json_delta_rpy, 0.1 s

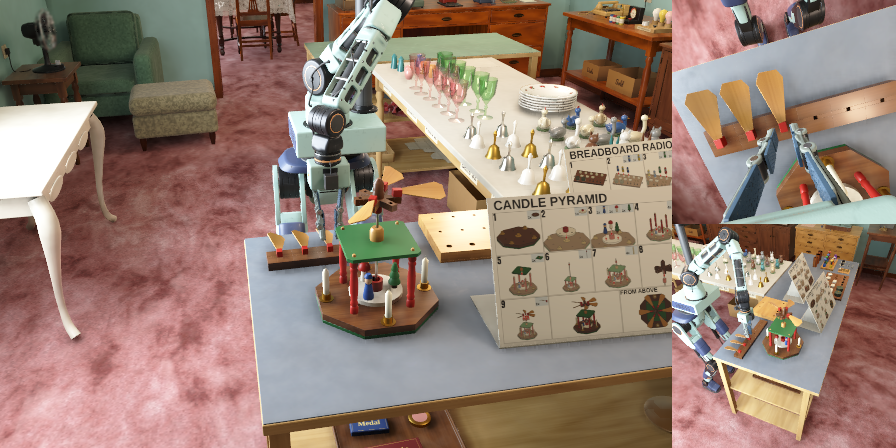R 461 -68 79, 3 0 -100, -1 100 0, 24. Base. Camera 1824 -276 794, -88 14 -45, 17 99 -2

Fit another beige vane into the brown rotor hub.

{"arm": {"position": {"x": 1.1, "y": -0.1, "z": -5.5}, "rotation": {"roll": 0.2, "pitch": -0.1, "yaw": 0.2}}}
